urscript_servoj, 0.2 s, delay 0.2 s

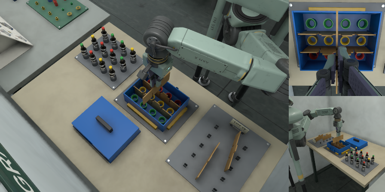R joints -41 113 70 113 60 98 -71, 593 -152 171, 0 0 -100, -13 -99 0, 2. Torso joints 584. Base. Camera 973 79 890, -38 -29 -88, -57 82 -2
servoj([-0.7197, 1.9804, 1.2151, 1.9775, 1.0482, 1.7065, -1.2412])
rq_move(251)
set_torso([0.584])
set_base([0.000, 0.000, 0.0000])

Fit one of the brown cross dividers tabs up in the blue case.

servoj([-0.7237, 1.9563, 1.2510, 2.0142, 1.0811, 1.6713, -1.2494])
rq_move(255)
